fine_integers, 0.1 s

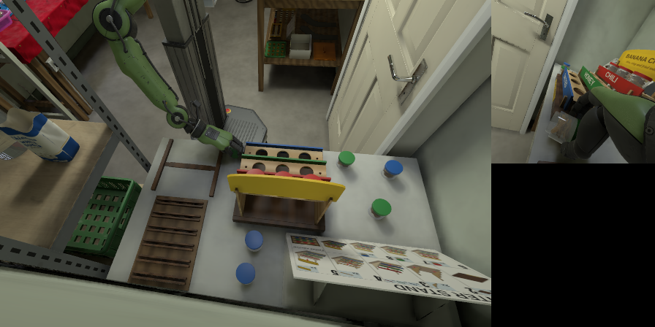R 276 -496 38, 28 12 -95, 95 -14 26, 45, tips 15 16 124, 24 76 125, 6 77 125, -10 40 62. Base. Camera 511 -930 741, -21 48 -85, 95 32 -6
27554,-49633,3779,22600,19912,4517,4533,1528,1629,12411,2382,7636,12525,638,7688,12486,-982,4028,6186,0,0,0

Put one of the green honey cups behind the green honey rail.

27314,-49720,4854,22678,20259,4499,3061,1605,2666,12241,2344,6991,12451,626,7037,12413,-982,4028,5886,0,0,4
